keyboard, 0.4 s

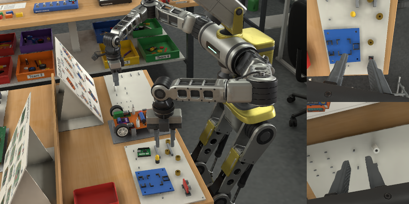R -218 875 1616, 0 100 -1, -26 1 97, 29. L 1 798 1031, 0 100 0, 100 0 -2, 38. Base. Camera 948, -2 53 85, 100 5 0

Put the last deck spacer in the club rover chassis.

R> a11 f15 w33
